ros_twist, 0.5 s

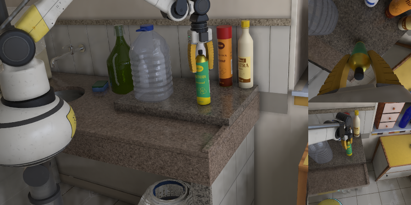R 699 104 190, 0 0 -100, 100 7 0, 52. Camera 215 -1243 647, 18 91 -38, 97 -24 -11

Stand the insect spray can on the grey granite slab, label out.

twist: {linear: {x: 0.000, y: 0.001, z: 0.074}, angular: {x: -0.01, y: -0.01, z: 0.00}}
gripper: {position: 0.111}
